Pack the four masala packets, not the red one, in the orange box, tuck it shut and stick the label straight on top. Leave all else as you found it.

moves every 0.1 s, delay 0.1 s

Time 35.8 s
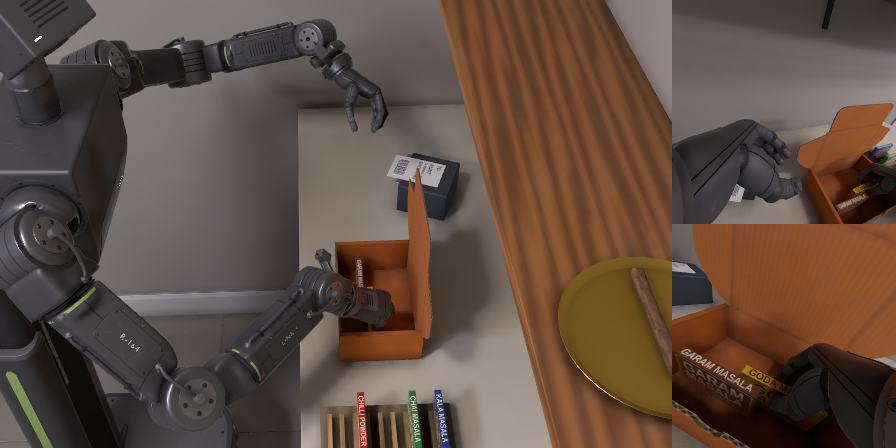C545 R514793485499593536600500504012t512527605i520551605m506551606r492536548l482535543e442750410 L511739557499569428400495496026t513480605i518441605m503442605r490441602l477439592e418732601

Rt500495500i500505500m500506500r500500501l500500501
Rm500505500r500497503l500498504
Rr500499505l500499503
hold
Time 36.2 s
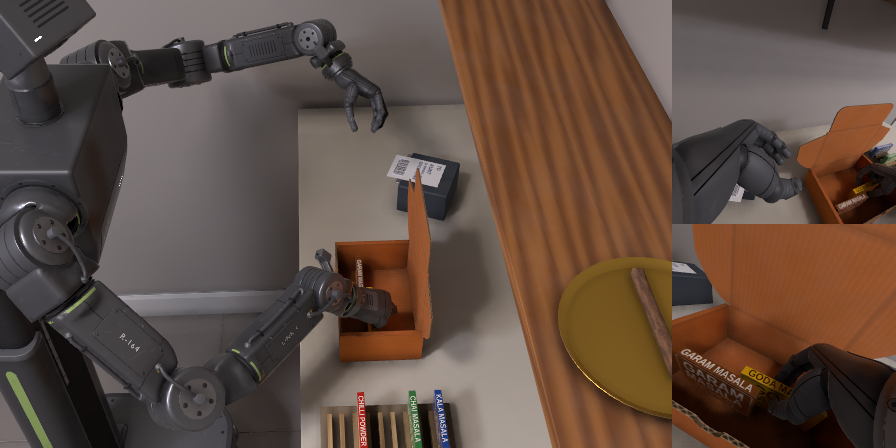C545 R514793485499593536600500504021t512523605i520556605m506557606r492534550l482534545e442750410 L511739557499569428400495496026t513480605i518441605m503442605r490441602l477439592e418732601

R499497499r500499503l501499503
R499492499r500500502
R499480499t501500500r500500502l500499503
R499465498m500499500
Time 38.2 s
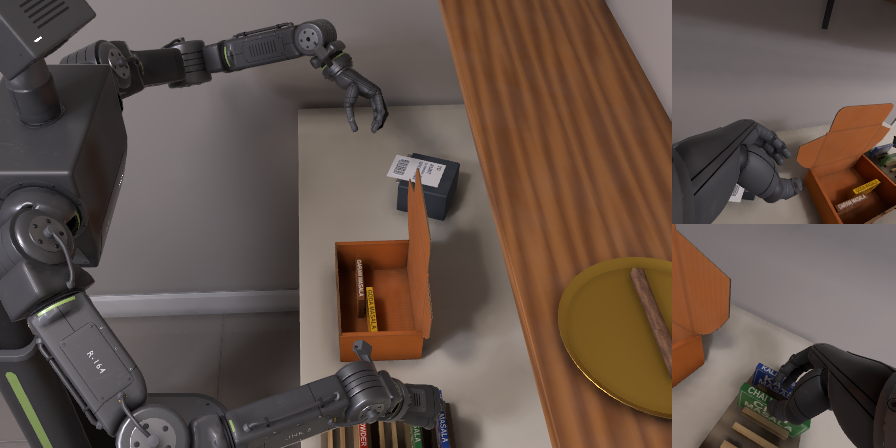C545 R530781425498594535600500504022t513522605i520556605m506556606r492534555l482532550e437734383 L511739556499569428400495496026t513480605i518441605m503442605r490441602l477439592e418732601

R499504500
hold
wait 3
R499499501
hold
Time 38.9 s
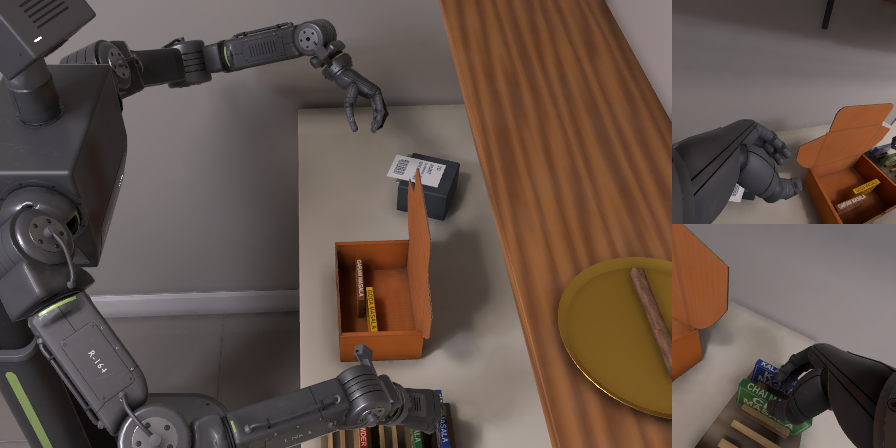C545 R530783425499594535600500503022t513522605i520556605m506556606r492534555l482532550e437735384 L511739556499569428400495496026t513480605i518441605m503442605r490441602l477439592e418732601

hold
hold
R499504500
R499510500501499500500
R498516500
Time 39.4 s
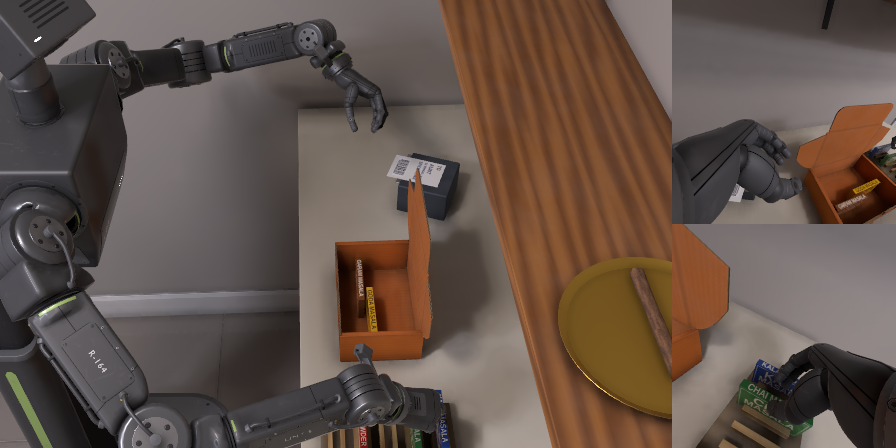C545 R530783425499594535600500503022t513522605i520556605m506556606r492534555l482532550e437735384 L511739556499569428400495496026t513480605i518441605m503442605r490441602l477439592e418732601

R498518500
R498517500
R499514500
R499509500
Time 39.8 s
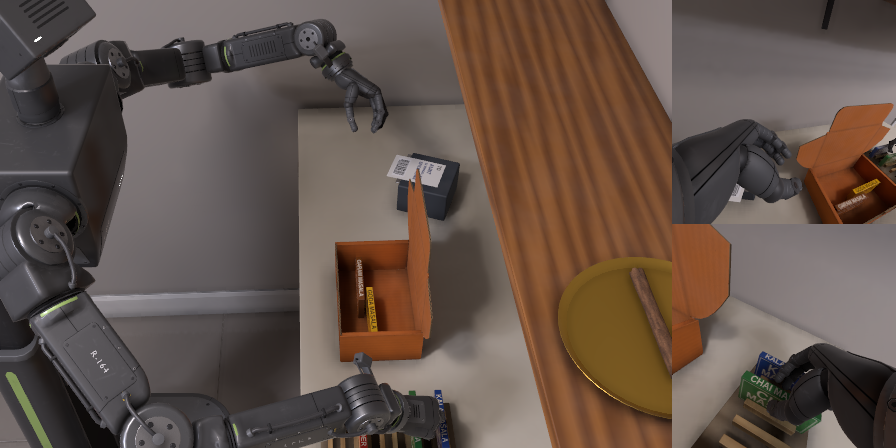C545 R530789426498593536600500504022t513522605i520556605m506556606r492534555l482532550e437737386 L511739556499569428400495496026t513480605i518441605m503442605r490441602l477439592e418732601

hold
R499501500
hold
hold
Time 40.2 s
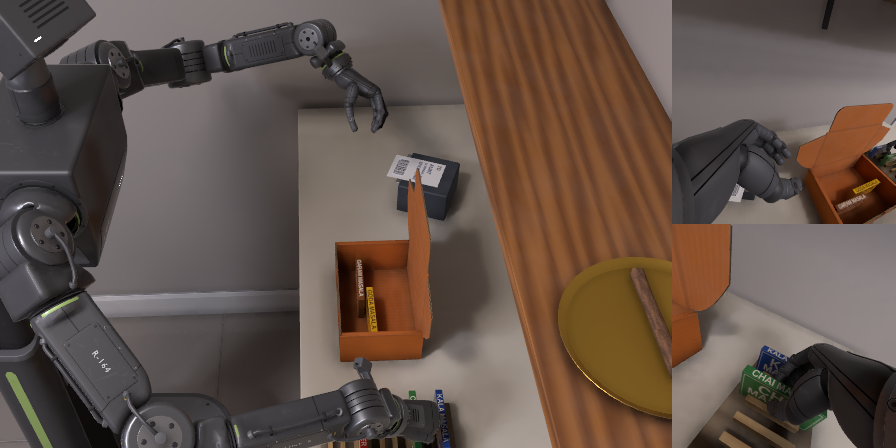C545 R530791426498593536600500504022t513522605i520556605m506556606r492534555l482532550e437738387 L511739556499569428400495496026t513480605i518441605m503442605r490441602l477439592e418732601

Rt500505500i500495500m500494500
hold
Rt500505500i500495500m500494500
Rt500505500i500495500m500494500
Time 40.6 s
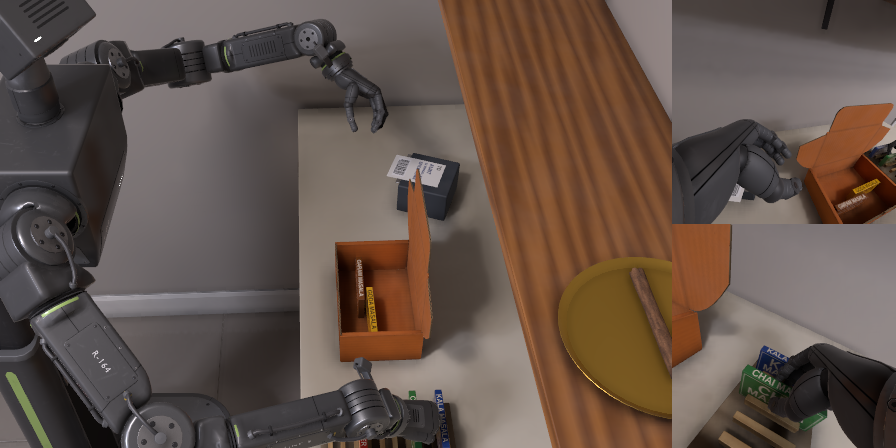C545 R530791426498593536600500504013t513526605i520552605m506551606r492534555l482532550e437738387 L511739556499569428400495496026t513480605i518441605m503442605r490441602l477439592e418732601

Rt500505500i500495500m500494499
Rt500500499i500495500m499499499
Rt500505498i499498499m499496498
Rt501510497i499498499m499495498r500500499l500501499
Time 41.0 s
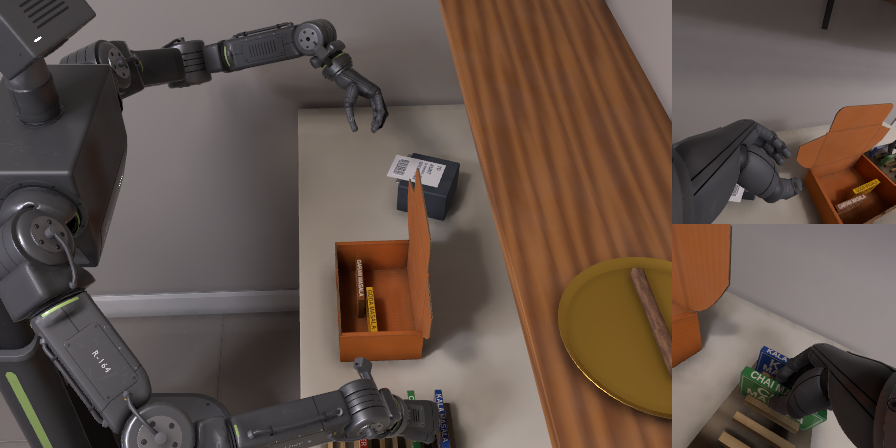C545 R530791426498593536600500504010t513526605i521548606m506549606r492534555l482532550e437738387 L511739556499569428400495496026t513480605i518441605m503442605r490441602l477439592e418732601

Rt501515495i499496498m500493497r500500497l501500498
Ri499495498l501500498
R499496500t501513496m499492497l501500498
R499490500r500500498l500500498
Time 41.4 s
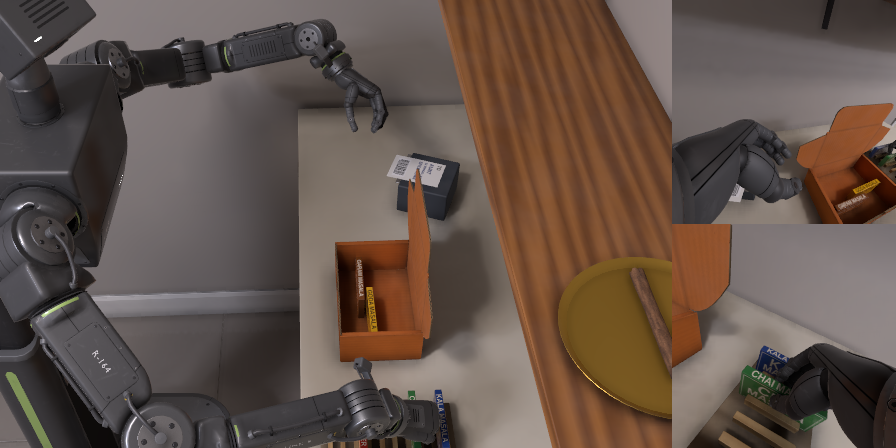C545 R530791426498593536600500504007t513529604i520549605m506549606r492534553l483533548e437738387 L511739556499569428400495496026t513480605i518441605m503442605r490441602l477439592e418732601

R499479499r500500498l500500498e501490493
R499466499
R497454502r500500498l500500498
R494445508
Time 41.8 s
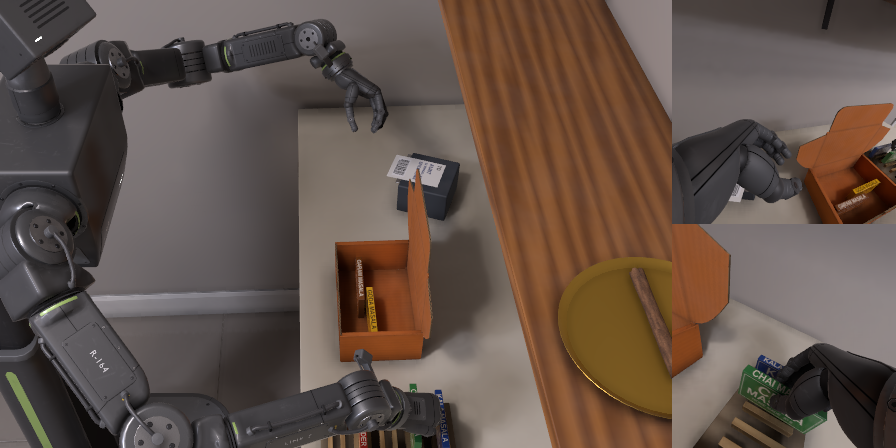C545 R530784425498594535600500504007t513528604i520549605m505548606r492534551l482533546e437735384 L511739556499569428400495496026t513480605i518441605m503442605r490441602l477439592e418732601

R488450520r500500498l500501498
R480465536
R476482550
R478493560r499501499l500501499
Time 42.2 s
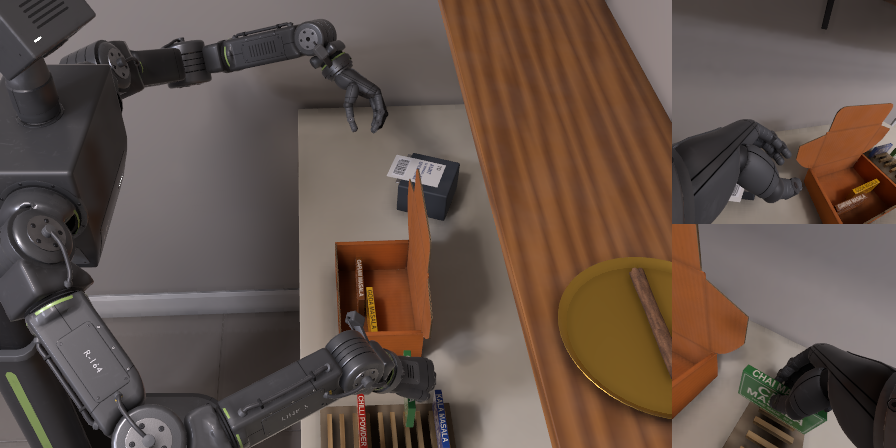C545 R526769433499594535600500504007t513528604i520549605m505548606r492534549l482534544e437731381 L511739556499569428400495496026t513480605i518441605m503442605r490441602l477439592e418732601

R484497564
R490498566
R493498566e523512535
R495498567r500501499e523511539
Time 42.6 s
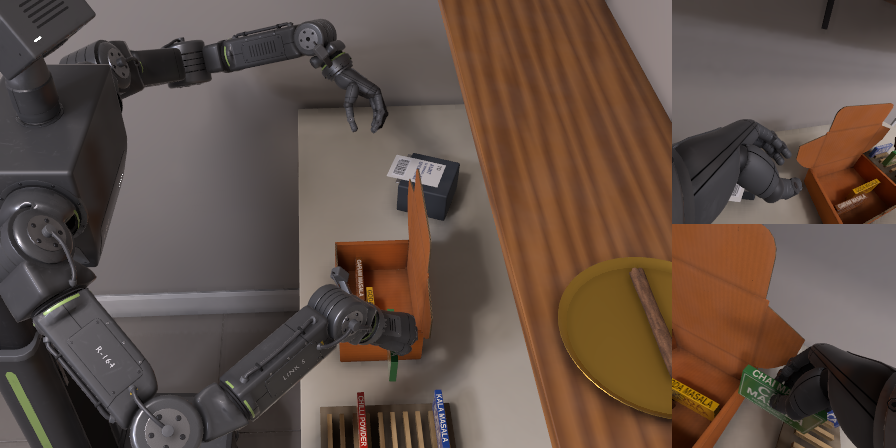C545 R521768455498594535600500504007t513528604i520549605m505548606r491534548l482535543e440735387 L511739556499569428400495496026t513480605i518441605m503442605r490441602l477439592e418732601

R495498567e523509542
R495498567e521509545
R494498566e520507548
R494498566e518506550
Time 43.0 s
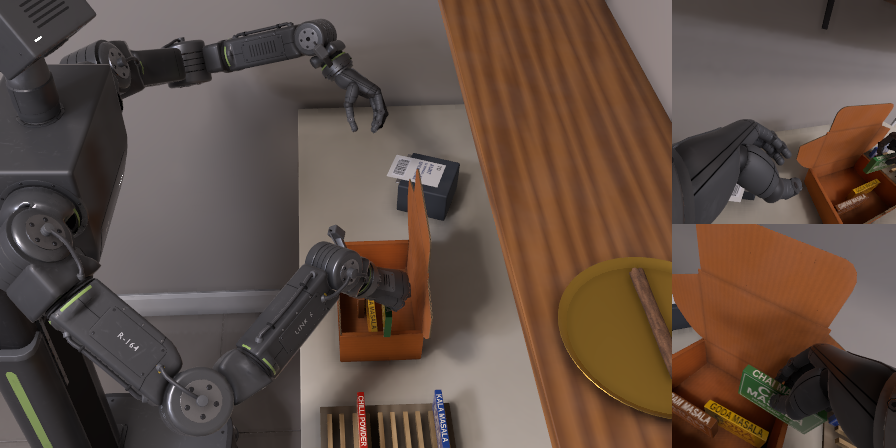C545 R520768477498594535600500504007t513528604i520549605m505548606r491535547l482535543e448738401 L511739557499569428400495496026t513480605i518441605m503442605r490441602l477439592e418732601

R495499565e516504551
R495502563e514503552
R496508551e508503543
R497514531
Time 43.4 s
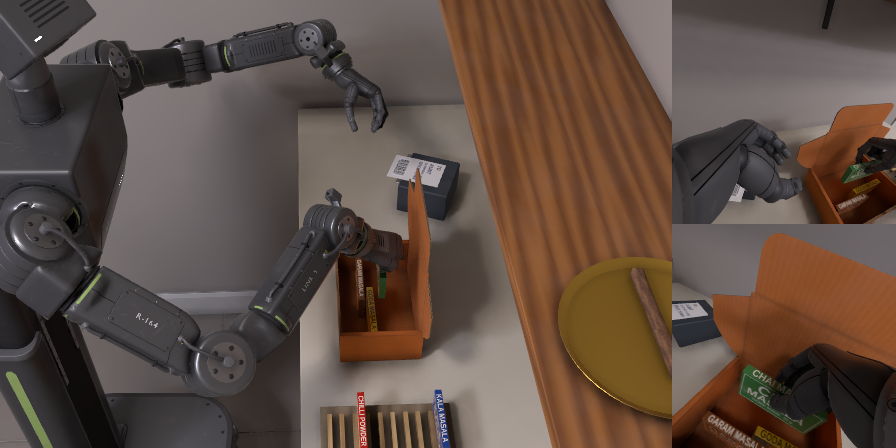C545 R518769499498594535600501504007t513528604i520549605m505548606r491535547l482535543e453740418 L511739557499569428400495496026t513480605i518441605m503442605r490441602l477439592e418732601

R498515513
R498511502
hold
hold
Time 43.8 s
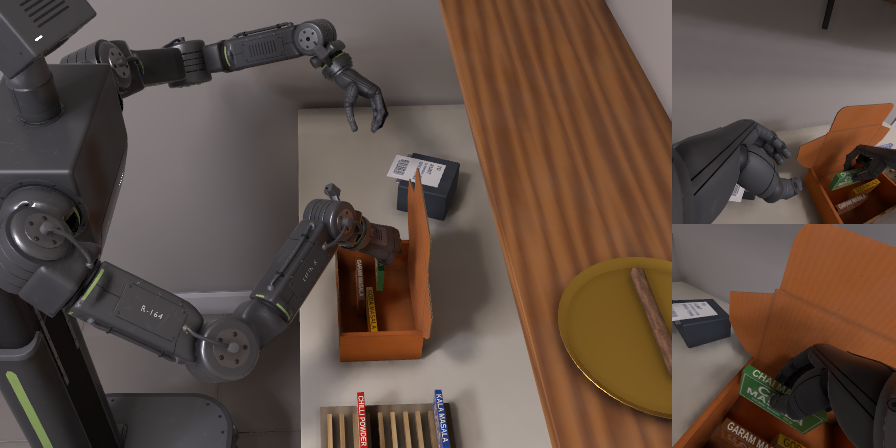C545 R518773505498594535600500504007t513528604i520549605m505548606r491535547l482535543e454742425 L511739557499569428400495496026t513480605i518441605m503442605r490441602l477439592e418732601

hold
Rt500512496i499494498m500493496r500501500
hold
hold
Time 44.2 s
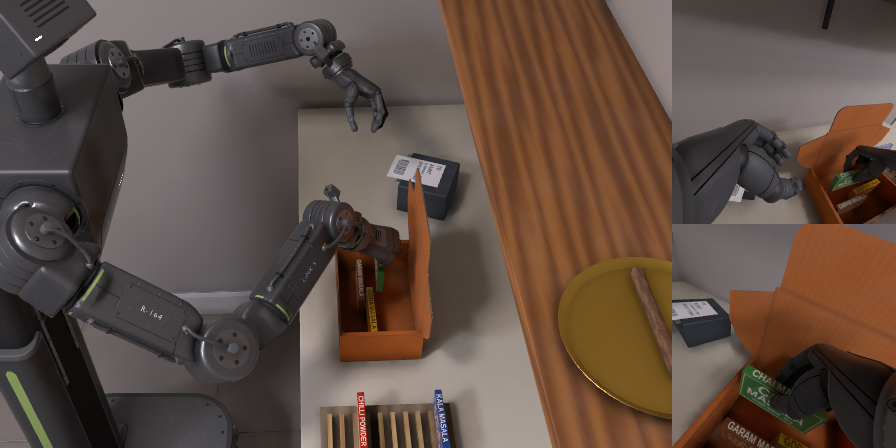C545 R518773505498594535600500504007t513528604i520549605m505548606r492536547l482535543e453742425 L511739557499569428400495496026t513480605i518441605m503442605r490441602l477439592e418732601

hold
R499499498
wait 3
R500507498
R501516497500501499500
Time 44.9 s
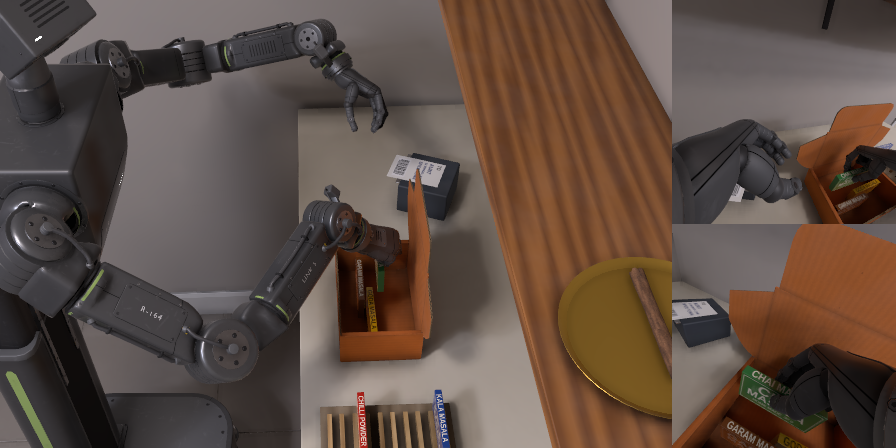C545 R518773505498593535600500504007t512528604i520549605m505548606r492536547l482535543e453742425 L511739557499569428400495496026t513480605i518441605m503442605r490441602l477439592e418732601

R501529497
R500538497
R499540498
R499536499
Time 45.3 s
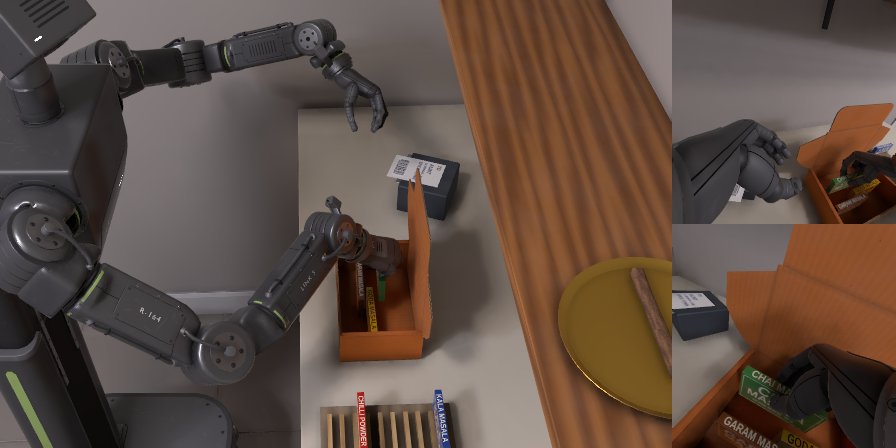C545 R519781504499594535600500503007t512528604i520549605m505548606r492536547l482535543e451745426 L511739557499569428400495496026t513480605i518441605m503442605r490441602l477439592e418732601

R499526499
R499516499
R499508499
hold
